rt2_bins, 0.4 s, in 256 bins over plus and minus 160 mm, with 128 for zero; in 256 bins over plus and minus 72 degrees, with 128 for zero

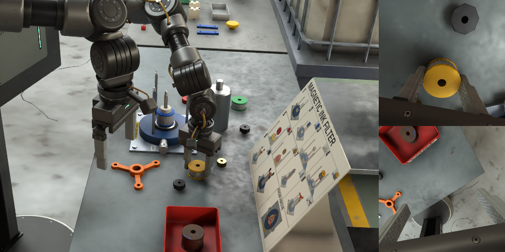R 563 -267 283, 0 0 -100, 0 -100 0, 110. L 622 82 21, 0 0 -100, -99 14 0, 53. Base. Camera 1039 -1116 947, -30 80 -53, 92 38 5

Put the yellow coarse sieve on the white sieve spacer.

0 128 128 128 128 128 128 0 128 128 137 128 128 128 156 128 128 128
